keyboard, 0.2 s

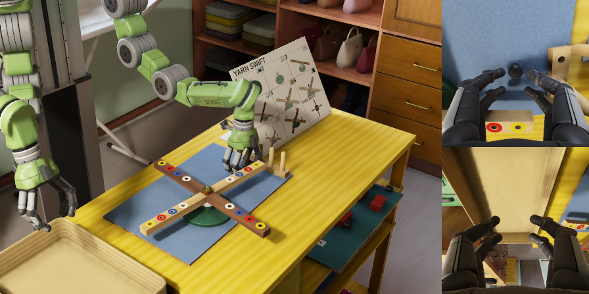R -376 819 1011, 27 94 -21, 61 0 79, 50, tips 18 -33 146, 18 33 147, -18 33 147, -18 -33 147. L 70 955 1416, 0 100 0, 74 0 68, 34, tips 19 25 146, 18 -25 146, -18 -25 146, -18 25 147. Base. Camera 987, 0 53 85, 100 -1 0

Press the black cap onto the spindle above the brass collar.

R> x1 L> f7 x1
